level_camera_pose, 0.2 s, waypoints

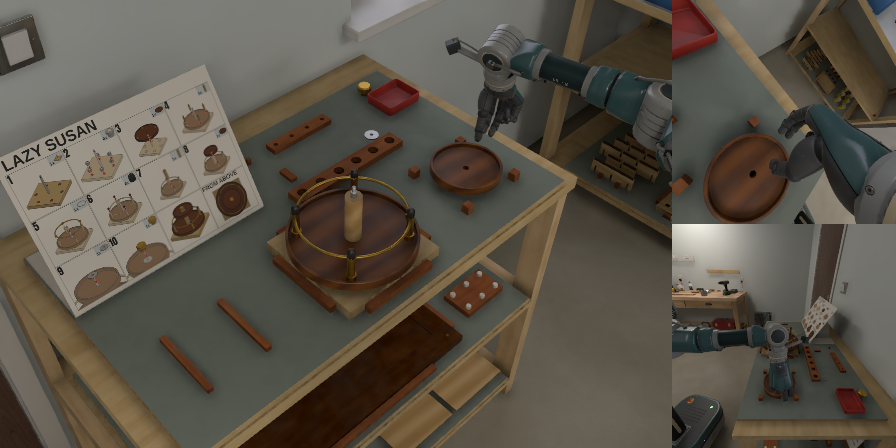R 307 976 1262, -20 94 -28, 50 35 80, 42, tips 15 18 124, 23 75 125, 6 75 125, -10 40 66, -21 39 59. Base. Camera 1066, 0 70 71, 100 0 0
R577744565480594472550535580042t500500500i500500500m500500500r500500500l500500500 B500500500

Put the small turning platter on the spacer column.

R578746568479594471553535577042r500500499
